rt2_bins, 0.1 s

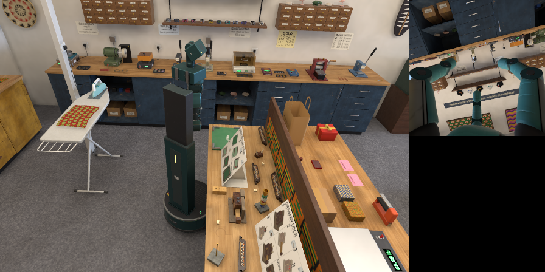R 440 255 204, 77 58 -26, -28 68 67, 91, tips 0 -53 153, 46 27 152, -47 27 153. Base. Camera -1329 -1067 1411, 67 46 -59, 58 -81 3

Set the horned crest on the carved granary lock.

0 135 109 128 139 128 110 98 128 128 128 128 128 128 128 128 128 128 128 128
